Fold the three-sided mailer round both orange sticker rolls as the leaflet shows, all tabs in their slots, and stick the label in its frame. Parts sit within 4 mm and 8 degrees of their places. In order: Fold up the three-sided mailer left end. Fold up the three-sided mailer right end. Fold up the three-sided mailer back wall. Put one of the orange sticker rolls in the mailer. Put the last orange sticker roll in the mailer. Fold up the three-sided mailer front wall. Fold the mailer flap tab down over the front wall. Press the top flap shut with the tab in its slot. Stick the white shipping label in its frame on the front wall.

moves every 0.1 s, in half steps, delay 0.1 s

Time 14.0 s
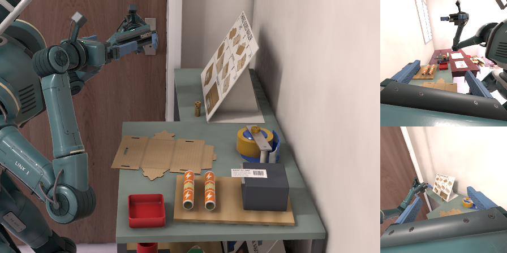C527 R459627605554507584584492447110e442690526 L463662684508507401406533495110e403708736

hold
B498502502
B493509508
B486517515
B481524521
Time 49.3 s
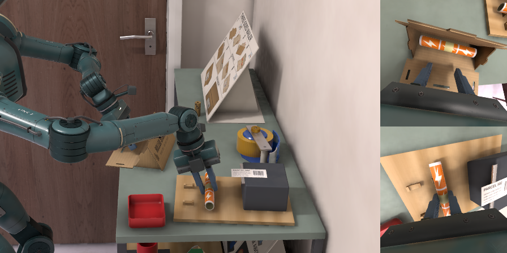C527 R520723592535594500594465498022e439666549 L466724659558581490484500401055e414686737

R492436502 L507486584
R483426506 L515486591
R474436512500502498500 L515486591500498500500
R455454518499504496500 L515486591
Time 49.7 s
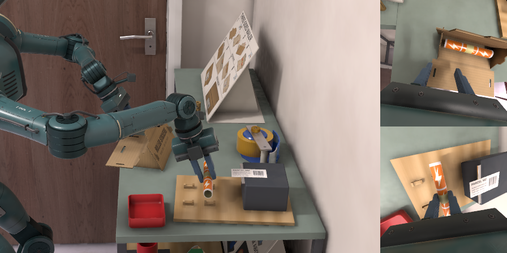C527 R518712592535594500594465498022e438662547 L466720677558581490484500401055e405683751

R436470525499504494500 L514486589e446474556
R419484533499504494500 L515486591e445470552
R410494539498506492500 L513488585
R407498542498506492500 L509492551
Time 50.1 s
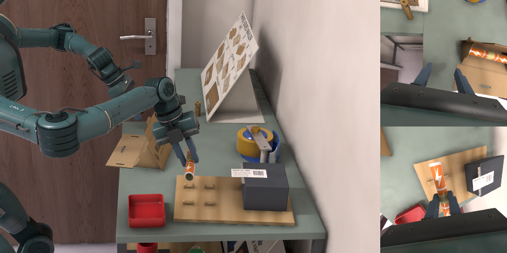C527 R505705597539592498592461496022e434658541 L468717696558581491484500401055e393678763

R406498540500506492500 L504498518
R406498538500506492500
R406498540498506492500e502494502
R407498542498506492500e511490512
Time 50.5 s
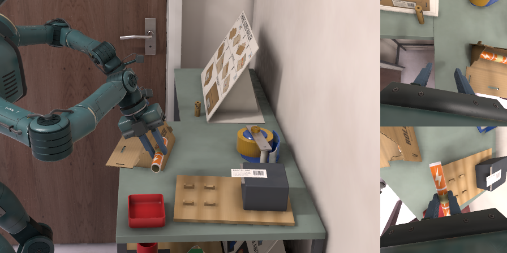C527 R484704605546589496588454492022e431659538 L469716703558581491484500401055e389676766

R409498543498506492500
R418502548498506492500
R434504555499504494500
R458508564499502496500
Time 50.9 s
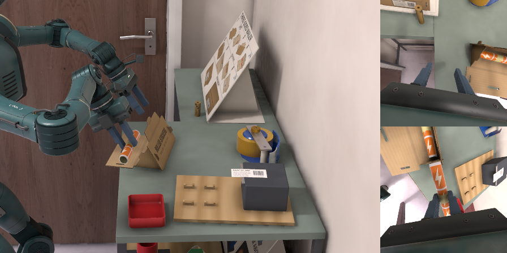C527 R465703615552585493584448488022e435657543 L469716703558581491485500401055e389677766

R479512576499502496500
R500516588
R517520592
R526528595
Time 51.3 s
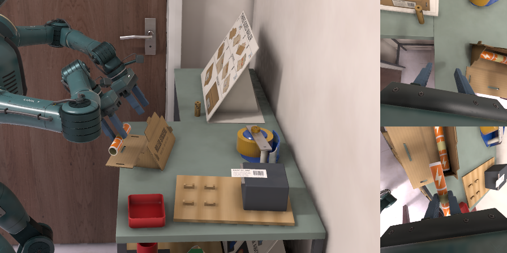C527 R459706630554584491583445487022e445659562 L469716703558581491485500401055e389677766

R531534590
R533544583
R533548573
R521532545
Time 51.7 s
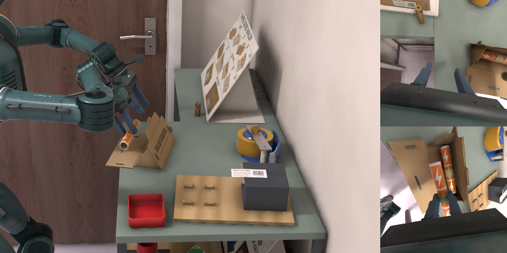C527 R465713650554584491583446487022e449663581 L469716703558581491485500401055e389677766

R510512516
hold
hold
hold
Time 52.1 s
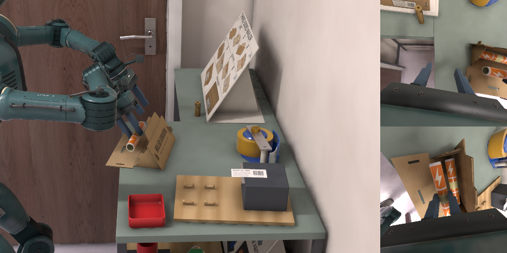C527 R468718656554584492583445487022e449665587 L469716703558581491485500401055e389677766

hold
hold
hold
R502500498
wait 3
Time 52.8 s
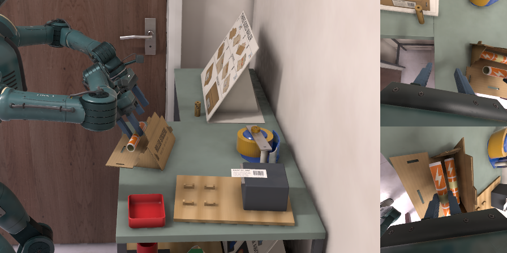C527 R468718656554584492583445487022e449665586 L469716703558581491485500401055e389677766

R512520498500502500500
R524540495
R525542495
R520528498
